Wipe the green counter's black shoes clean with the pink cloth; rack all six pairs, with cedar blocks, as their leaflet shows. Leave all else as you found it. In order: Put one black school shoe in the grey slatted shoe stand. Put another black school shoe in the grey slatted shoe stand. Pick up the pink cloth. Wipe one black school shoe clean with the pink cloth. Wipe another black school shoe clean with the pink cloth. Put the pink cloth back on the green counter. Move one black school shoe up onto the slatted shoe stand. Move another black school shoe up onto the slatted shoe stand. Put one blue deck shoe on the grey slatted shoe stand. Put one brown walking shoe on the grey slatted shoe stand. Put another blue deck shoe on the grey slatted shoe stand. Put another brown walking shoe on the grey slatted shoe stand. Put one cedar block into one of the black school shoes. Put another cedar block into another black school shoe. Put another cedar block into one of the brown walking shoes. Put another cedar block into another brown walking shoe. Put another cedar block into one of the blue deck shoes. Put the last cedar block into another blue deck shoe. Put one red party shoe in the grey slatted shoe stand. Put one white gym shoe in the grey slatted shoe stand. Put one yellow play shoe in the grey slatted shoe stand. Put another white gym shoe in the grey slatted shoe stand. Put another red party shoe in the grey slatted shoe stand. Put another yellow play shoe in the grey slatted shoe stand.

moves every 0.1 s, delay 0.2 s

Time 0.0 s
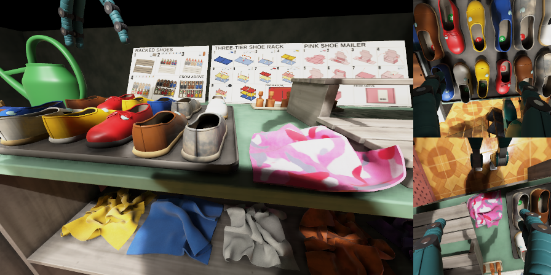C522 R538475290499600500405499531126t500425646i512574647m488574647e609431266 L441483351500600499595500469126t500575645i512426647m488426647e388437300 E518522

hold
R500497500e500503503 L500497500
R500489500e498507509 L500489500e499500503
R500481500501500500500e497505511 L500480500501500500500e499499505
R500475500e495499510 L499475500e499495505
R500473500e494494508 L500472499e501491505
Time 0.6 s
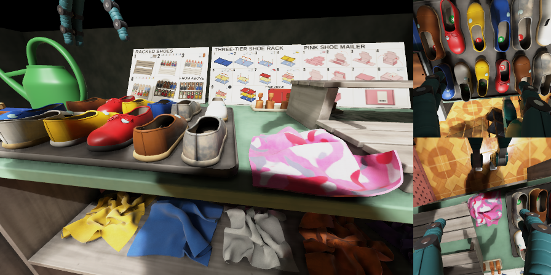C522 R538474290499600501405499531126t500425646i512574647m488574647e608435267 L441482350500600500595500468126t500575645i512426647m488426647e388439300 E518522

R500475499500500499500e494490505 L500474499e501489504
R500479500e495490503 L500479500e502489504
R500486501e497494502 L500487501e501492504
R500496501499500500500e498503503 L501497501499500500500e501501504
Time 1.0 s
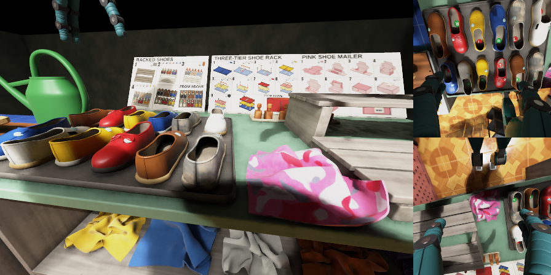C522 R538473289500600502405499531126t500425646i512574647m488574647e606443269 L440481349500600500595500469126t500575645i512426647m488426647e388446301 E518522

Le502504504
L500502500
R500498500
hold
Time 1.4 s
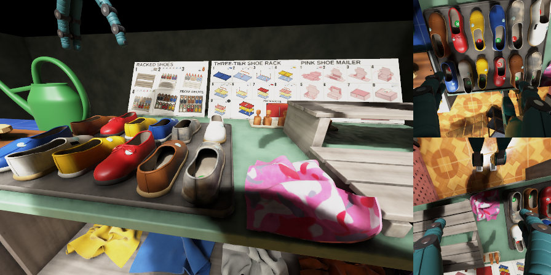C522 R538476288500600500405500531126t500425646i512574647m488574647e604448270 L440484349500600499595500469126t500575645i512426647m488426647e388450302 E518522

L500499500 E499499
E485493
E460483
E438474
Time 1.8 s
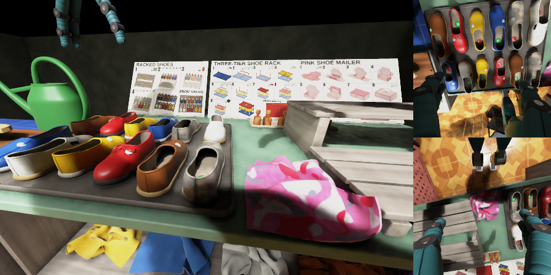C522 R538476288500600501405500531126t500425646i512574647m488574647e604448270 L440484348500600499595500469126t500575645i512426647m488426647e388450301 E517522

E432472
E449479
hold
hold
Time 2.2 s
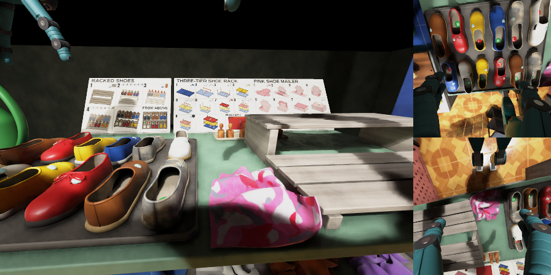C516 R522478296500600501400500507126t500425646i512574647m488574647e592450294 L413486331500600500600500493126t500575645i512426647m488426647e374452272 E504517

hold
hold
hold
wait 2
R499500501
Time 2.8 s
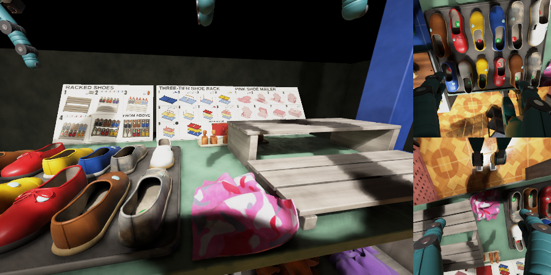C515 R518478297500600501400500501126t500425646i512574647m488574647e587450300 L407486325500600500600500499126t500575645i512426647m488426647e371452264 E500515

R499500502501500501500
R498500504503500502500e503497498
R496500506506501502500e504492497
R495500509508501502500e504488495
R494499512509500503500e506487494
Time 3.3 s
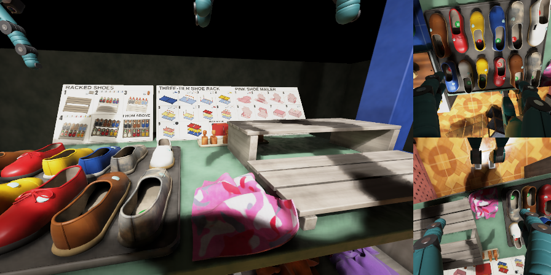C515 R517479298498600504400498501126t500425646i512574647m488574647e588450299 L407486325500600500600500499126t500575645i512426647m488426647e371453264 E500515

R494498516511500504500e508485492
R494496519514499505500e510481489
R494495521516498505500e510479487
R494491523518497505500e513478485
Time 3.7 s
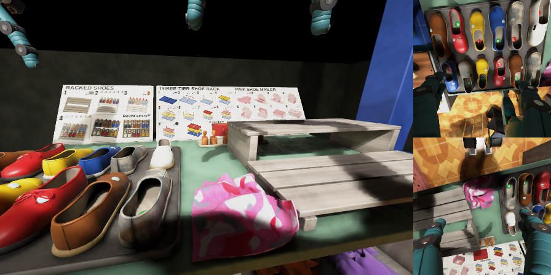C515 R515478305494598519400493501126t500425646i512574647m488574647e590444297 L407487325500600500600500499126t500575645i512426647m488426647e371452264 E500515

R495488526520496506500e513479483
R496485527521495506500e515479481
R497481526522492505500e516478478
R498476525524490505500e518479475
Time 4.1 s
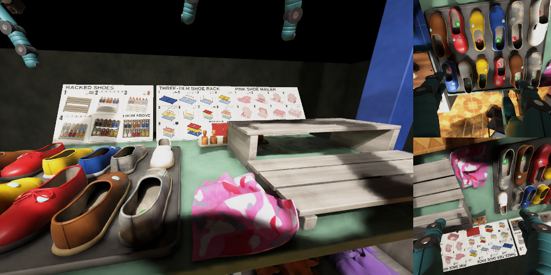C515 R512473316485588545401487493126t500425646i512574647m488574647e595435290 L407486325500600499600500499126t500575645i512426647m488426647e371452264 E500515

R499473523525489504500e520481473
R499471519525487504500e520484472
R496470515525484504500e520488473
R492471511524483505500e518493477
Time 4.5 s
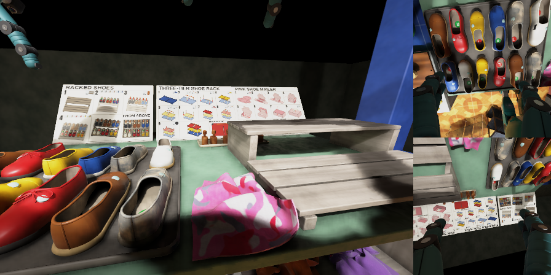C515 R511462328471566570405487473126t500425646i512574647m488574647e602426280 L407486325500600499600500499126t500575645i512426647m488426647e371452264 E500515

R487476508522482506500e514498483
R480482505519481506500e510501491
R475489503514480507500e505506500
R471498501510479508500e501510509
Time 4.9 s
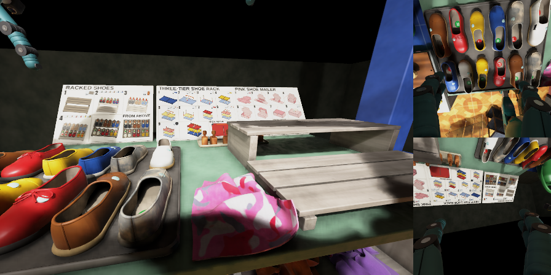C515 R506450332448537577416495446126t500425646i512574647m488574647e609422270 L407487325500600500600500499126t500575645i512426647m488426647e371452264 E500515

R469507498506478507500e497513515
R467514494503476506500e494515519
R468520489500476505500e492517520
R471523482499475502500e492516519
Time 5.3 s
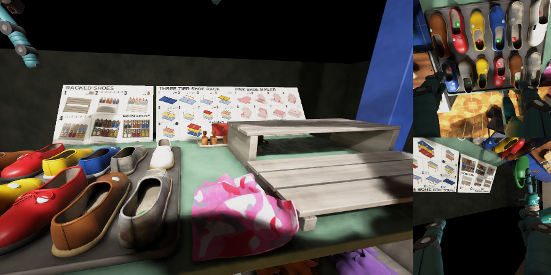C515 R493450331423522560438496422126t500425646i512574647m488574647e609426273 L407487325500600500600500499126t500575645i512426647m488426647e371452264 E500515

R475525475498475499500e492517518
R480525470498475496500
R487528467499475492500e493513513
R494528466500476489500e493509510
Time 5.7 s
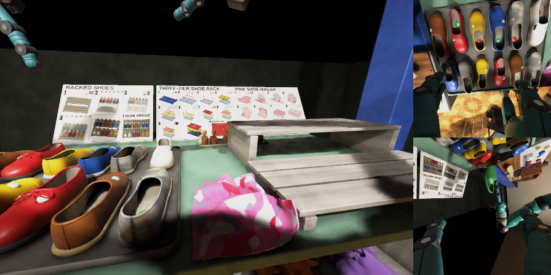C515 R480461322406522528470493405126t500425646i512574647m488574647e606432281 L407486325500600500600500499126t500575645i512426647m488426647e371452264 E500515

R501531469501478485500e493506508
R507532473502480482500e493504507
R513532480504483479500e493500505
R519531487506487477500e493499504
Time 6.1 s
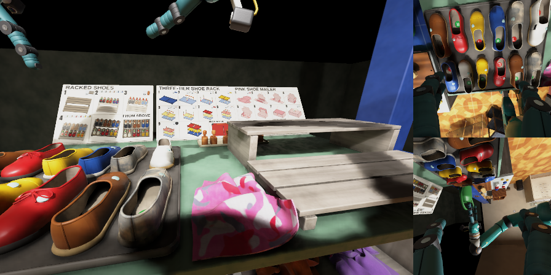C515 R479474307408540495503495400126t500425646i512574647m488574647e603436286 L407486325500600499600500499126t500575645i512426647m488426647e371452264 E500515

R523531496507491475500e495498503
R526528504508495475500e494498503
R529525511509498475500e494497502
R530521518510501476500e495497502
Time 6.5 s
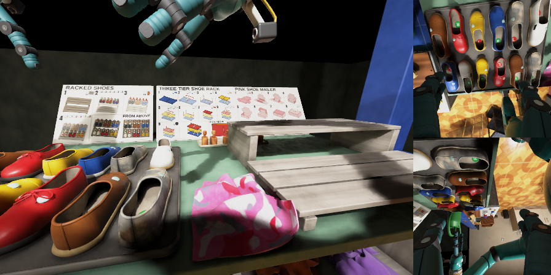C515 R488489303429569486519500402126t500425646i512574647m488574647e600437288 L407487325500600500600500499126t500575645i512426647m488426647e371452264 E500515

R530516522511504477500e495497502
R529511525511506479500e495497502
R528507526512507481500e495498502
R526502526512508483500e495496501
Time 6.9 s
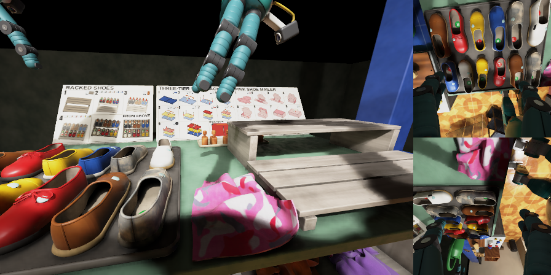C515 R502498311457590500517507402126t500425646i512574647m488574647e598436289 L407486325500600500600500499126t500575645i512426647m488426647e371452264 E500515

R524499525512508485500e495496501
R522497524511508487500e496497501
R519495521510508490500e497499501
R516494518509508491500e498499501
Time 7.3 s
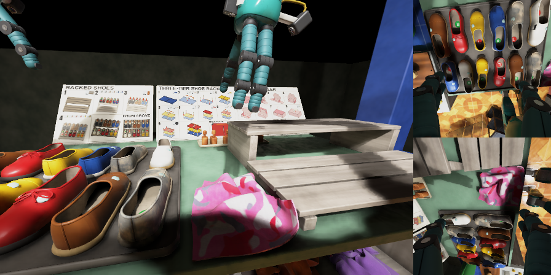C515 R514498323481596519509521403126t500425646i512574647m488574647e597435289 L407486325500600500600500499126t500575645i512426647m488426647e371452264 E500515

R514493516508507492500e497498501
R511494513507506494500e498499501
R508495510506504496500e498500501
R506497506504503497500e499499500
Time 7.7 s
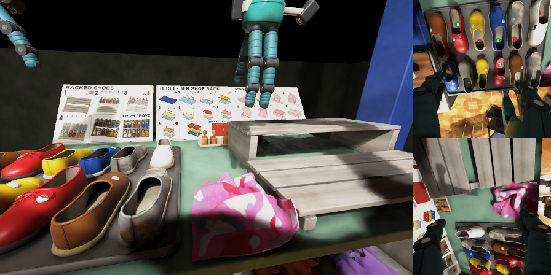C515 R521495331496594533501533406126t500425646i512574647m488574647e596434290 L407486325500600500600500499126t500575645i512426647m488426647e371452264 E500515

R503498503
hold
R500500500
hold
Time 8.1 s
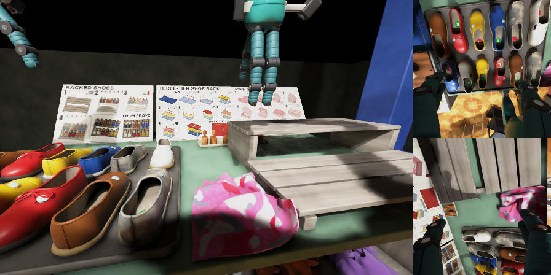C515 R523494334501593537499537407126t500425646i512574647m488574647e595434290 L407486325500600500600500499126t500575645i512426647m488426647e371452264 E500515

hold
Rt500506500i500494500m500494500 L506502501501495500500t500494500i500506500m500506500
Rt500512500i500488500m500488500 L514504502503488500500t500488500i500512500m500512500
Rt500511500i500489500m500489500 L526506505505479499500t500489500i500512500m500512500
Rt500509499i500490499m500490499 L536509507507471498500t500490500i500511500m500511500
Rt500507500i500489500m500489500 L542511508509465497500t500493500i500511500m500511500
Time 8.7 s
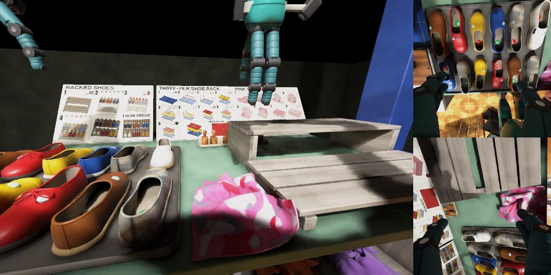C515 R523494333501593537499537407119t500431646i512567647m488567647e595434290 L410487325500600502600500508119t500569646i512433647m488433647e372453264 E500515

Rt500506500i500489500m500489500 L545512508510462496500t500494500i500511500m500511500
Rt500506500i500488500m500488500 L546512508510461494500t500495500i500511500m500511500
Rt500507500i500489500m500489500 L546512508509462492500t500494500i500511500m500511500
Rt500507500i500496500m500496500 L546512508509462491500t500493500i500504500m500504500
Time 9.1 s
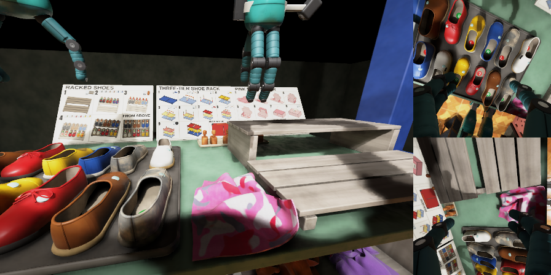C515 R523494333501593537499537407094t500442646i512553647m488553647e595434290 L427492328500599514584492553094t500558646i512447647m488447647e375455271 E500515

Rt500508500i500495500m500495500 L545511508510463490500t500492500i500504500m500504500
Rt500509500i500496500m500496500 L543511507510465489500t500491500i500504500m500504500
Rt500499500i500498500m500498500 L540510506509468488500t500501500i500502500m500502500
Rt500507499i500491499m500491499 L530507505506476491500t500493499i500509499m500509499
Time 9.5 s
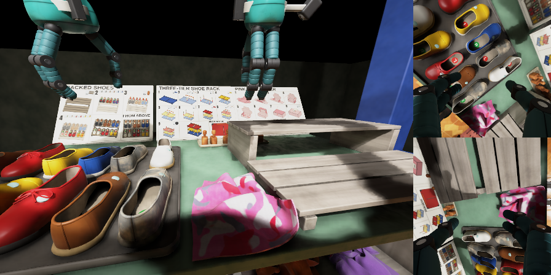C515 R523494333501593537499537407077t500450646i512545647m488545647e595434290 L447497332500596528541475587078t500550646i512455647m488455647e383458282 E500515

Rt500503500i500499500m500499500 L518505504504485494500t500498500i500501500m500501500
L508503502502492497500t500496500
Rt500501500 L502501500t500498500
Li500499500m500499500
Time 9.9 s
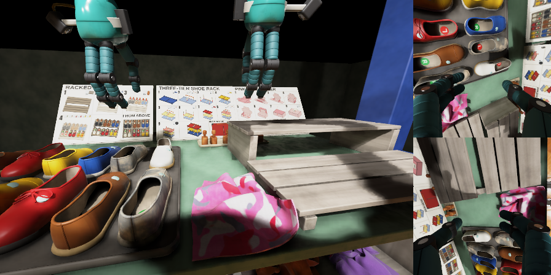C515 R523494333501593537499537407064t500457645i512538646m488538646e595434290 L460500334500593537504463593065t500544646i512461646m488461646e391462290 E500515

hold
R500501500
R500506500
R500512500
R500515500
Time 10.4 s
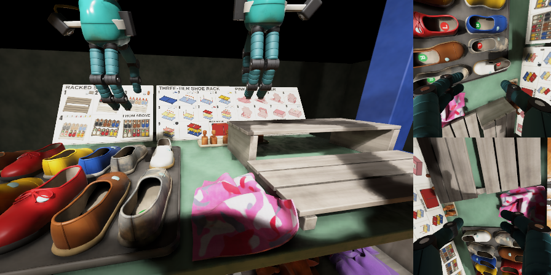C515 R523494334501593537499537407066t500458645i512541647m488541647e595434290 L461500334500593538501462593066t500542646i512459647m488459647e391462290 E500515

R500514500
R500508500
hold
R500500500
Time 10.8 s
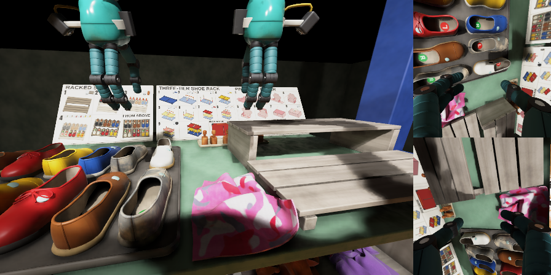C515 R523500334501593537499537407066t500458645i512541647m488541647e595437291 L461500334500593538501462593066t500542646i512459647m488459647e391462290 E500515

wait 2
B500503501
B500507503
B500512505
B500517507
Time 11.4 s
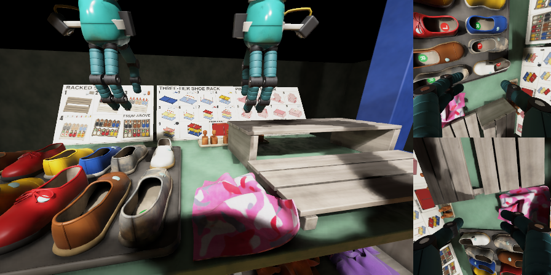C515 R523501334500593537499537407066t500458645i512541647m488541647e595437291 L461500334500593538501462593066t500542646i512459647m488459647e391462290 E500515

B501522509
B501527510
B500530511
B500532513
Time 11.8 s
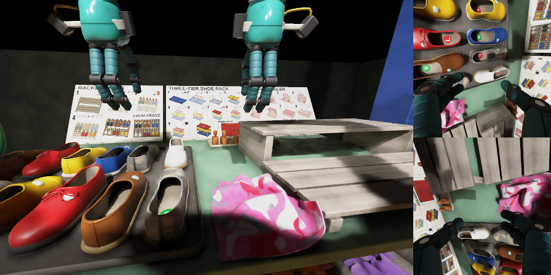C515 R523500334500593537499537407066t500458645i512541647m488541647e597437291 L461500334500593538501462593066t500542646i512459647m488459647e393462291 E500515

B500534514
B501536515
B501537515
B500537515
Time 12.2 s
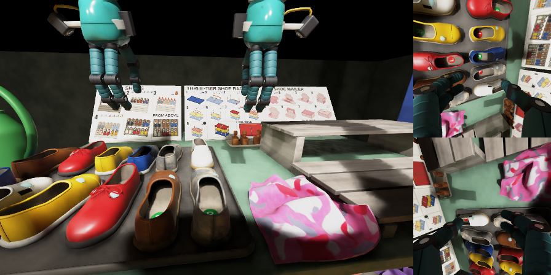C515 R523500334500593537499537407066t500458645i512541647m488541647e597437291 L461500334500593538501462593066t500542646i512459647m488459647e393462291 E500515

B500536514
B500534513
B501532513
B501530512
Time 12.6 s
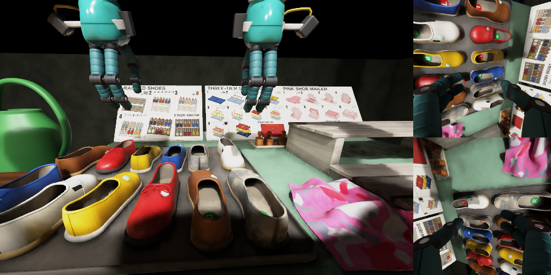C515 R523500334501593537499537407066t500458645i512541647m488541647e598437291 L461500334500593538501462593066t500542646i512459647m488459647e393462291 E500515

B500526511
B500522509
B500518507
B500513505
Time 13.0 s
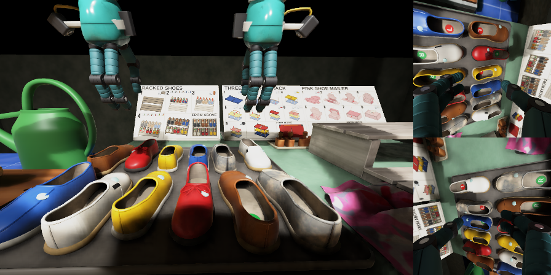C515 R523500334501593537499537407066t500458645i512541647m488541647e597437291 L461500334500593538501462593066t500542646i512459647m488459647e393462291 E500515

B500508503
hold
hold
R501501501500501500500 L500500500500499500500
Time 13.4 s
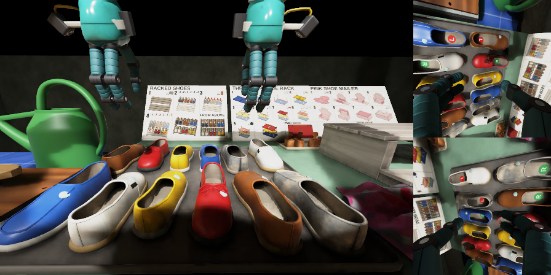C515 R523500334501593537499537407066t500458645i512541647m488541647e596437291 L461500334500593538501462593066t500542646i512459647m488459647e392462290 E500515

R500503503499505502500 L492502497499495498500
R499507506497510504500 L482504494497490496500
R498513512495519507500 L468507489495480493500
R499518519493528509500 L455511484493472490500
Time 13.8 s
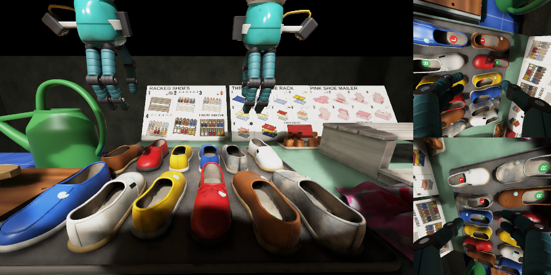C515 R523501334501593536493536407066t500458645i512541647m488541647e595437292 L458501333500593537496463593066t500542646i512459647m488459647e390462289 E500515

R499521522491534510500 L446513482491467489500
R498523522491537510500 L444513481491464489500
R499524523491537509500e484513511 L444513480491463491500
R499523523491537508500e483513511 L444513480490463493500
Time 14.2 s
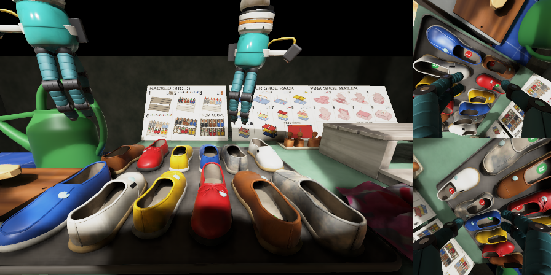C515 R523510342501597525450522416066t500458645i512541647m488541647e591443296 L438506327500597526452477585066t500542646i512459647m488459647e377462276 E500515

R499523524492538506500 L443513480490463494500
R499524523492538505500 L443513480491463495500
R499523522492536503500 L445513481491464496500
R499520520492533502500 L450512483492466498500
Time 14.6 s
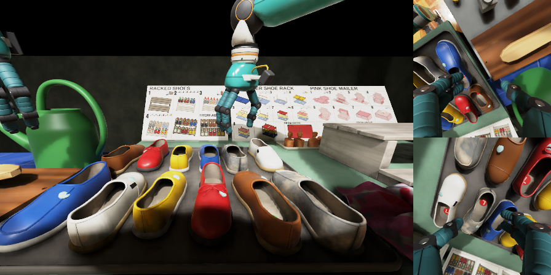C515 R522520352500599511411506455066t500458645i512541647m488541647e584450301 L414511318500599512412494547066t500542646i512459647m488459647e367456256 E500515

R499515515494525501500 L463508487494475499500
R500510510497516501500 L476505492496484500500
R500504505499507500500 L489502496498493500500
R500501501 L497501499
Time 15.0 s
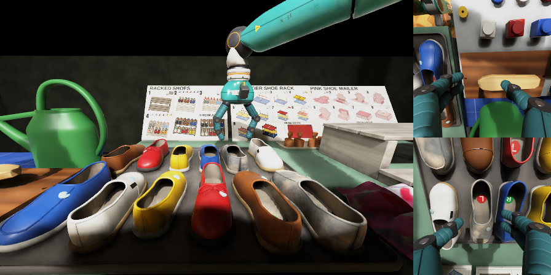C515 R522528359500600500400500497066t500458645i512541647m488541647e574457305 L395516311500600501400500506066t500542646i512459647m488459647e365449243 E500515

hold
hold
hold
hold
hold
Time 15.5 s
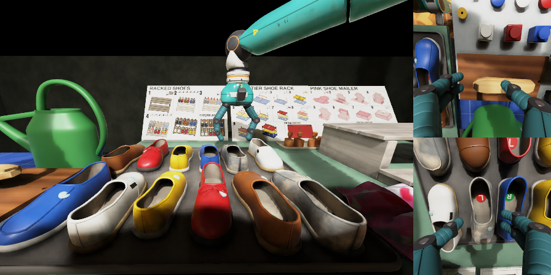C515 R522529360500600500400500501066t500458645i512541647m488541647e573458305 L393516311500600500400500502066t500542646i512459647m488459647e365448242 E500515

R499500501
hold
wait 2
R500507499
R500516499500499500500
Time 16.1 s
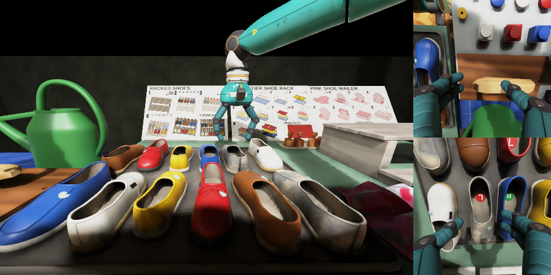C515 R522529360500600500400500501066t500458645i512541647m488541647e573459305 L393516311500600500400500502066t500542646i512459647m488459647e365448242 E500515

R501523499500498500500
R501525500t500504500i500496500m500496500
R500523500500499500500t500505500i500495500m500495500
R500518500t500505500i500495500m500495500
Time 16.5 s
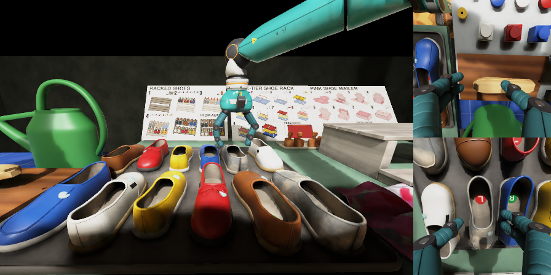C515 R522535360500600500400500499066t500458645i512541647m488541647e573462306 L393516311500600500400500502066t500542646i512459647m488459647e365448242 E500515

R499509500t500505500i500495500m500495500
Rt500505500i500495500m500495500 L500500500
Rt500505500i500495500m500495500
Rt500501500i500499500m500499500
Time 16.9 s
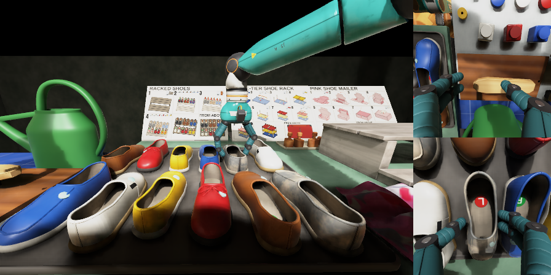C515 R522541360499600500400499498055t500463646i512535647m488535647e572465306 L393516311500600500400500502066t500542646i512459647m488459647e365448242 E500515

Rt500509498i500493499m500494499
Rt500519495i500486497m500487497
R500503499t500526492i500480495m500481495
R500496499 L501495501
R500485499t500525492i500479494m500480495 L501491501
R502467498500498500500i500479495 L501493500
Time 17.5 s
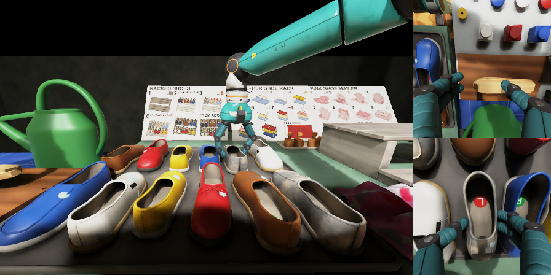C515 R522541360499600500400499498048t500467645i512532646m488532646e572465306 L393516311500600500400500502066t500542646i512459647m488459647e365448242 E500515

R505455494500495500500
R514459483500485500500
R522471471500475500500
R530482461500467500500
